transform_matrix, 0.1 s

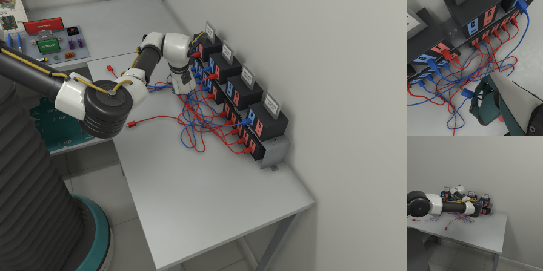R 430 -500 137, 49 58 -65, -18 -66 -73, 0, tips 18 39 106, 19 54 108, 7 45 63, -10 43 56, -22 42 51. Base. Camera -371 -809 825, 65 16 -75, 30 -95 6
matrix: 0.850 -0.181 0.495 0.430 -0.478 -0.662 0.578 -0.500 0.223 -0.727 -0.649 0.137; gripper: 0.000; thumb: 0.018 0.039 0.106; index: 0.019 0.054 0.108; middle: 0.007 0.045 0.063; ring: -0.010 0.043 0.056; little: -0.022 0.042 0.051
base: 0.000 0.000 0.000

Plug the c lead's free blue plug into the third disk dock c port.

matrix: 0.737 -0.215 0.641 0.423 -0.650 -0.483 0.586 -0.535 0.183 -0.849 -0.496 0.141; thumb: 0.019 0.048 0.100; index: 0.021 0.045 0.102; little: -0.021 0.041 0.051
